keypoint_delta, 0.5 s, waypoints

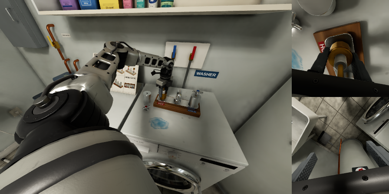R 439 55 -154, 0 100 0, -58 0 82, 110. L 119 392 543, 0 100 0, 73 0 69, 47. Base. Head 55 38. Camera 475, 0 61 79, 100 0 0

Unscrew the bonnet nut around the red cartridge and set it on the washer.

R501500500 L500500501454501509547500487 B500500500
